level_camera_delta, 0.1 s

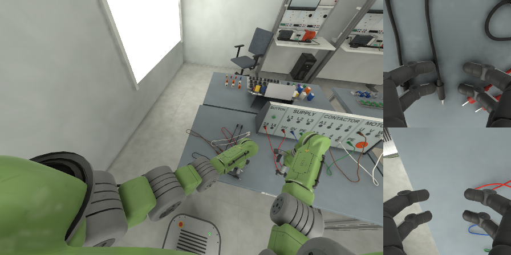R 487 684 278, 0 100 0, 43 0 91, 47, tips 18 -31 131, 18 31 131, -18 31 131, -18 -31 131. L 281 809 334, 0 100 0, 48 0 88, 37, tips 18 28 131, 18 -24 131, -18 -24 131, -18 24 131. Base. Head 14 50. Camera 1657, 0 77 64, 100 0 0

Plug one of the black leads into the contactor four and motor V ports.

R500500500t500500500i500500500m500501500r500500500 L500502500500500500485t500495500i500512500m500512500r500488500 B500500500
